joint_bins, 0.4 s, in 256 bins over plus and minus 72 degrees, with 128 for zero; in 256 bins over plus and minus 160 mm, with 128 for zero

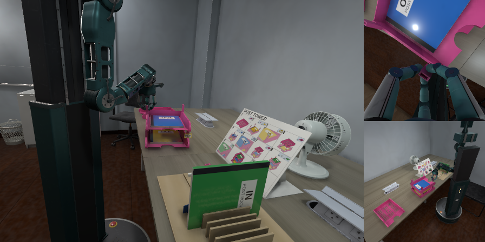R joints -78 -10 129 38 -71 141, 55 344 985, -17 30 -94, 48 -81 -34, 10, tips 0 -14 153, 12 7 152, -12 7 152. Torso joints 789. Base. Camera 584 -561 1211, -32 91 -27, 94 35 7

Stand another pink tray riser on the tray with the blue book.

127 129 126 126 129 128 0 128 128 128 128 128 128 128 128 128 128 128 128 128
